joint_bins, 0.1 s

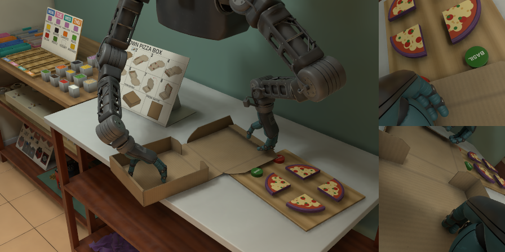R joints 27 7 -64 68 66 -75 -96, 324 67 877, 2 3 -100, -76 65 0, 96, tips 15 -10 123, 21 104 125, 5 102 125, -13 105 121. L joints 18 64 -129 131 -14 -73 -151, -57 237 923, 3 -51 -86, 12 -85 51, 45, tips 15 -15 124, 23 -72 125, 4 -77 125, -13 -79 122. Torso joints 592. Base. Camera 1133 1084 1793, -62 -62 -49, -71 71 0

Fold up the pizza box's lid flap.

128 129 128 129 129 128 127 255 128 128 128 128 128 128 128 129 128 128 128 128 134 134 125 126 123 140 118 130 128 128 128 128 128 128 128 128 128 128 128 128 128 128 128 128
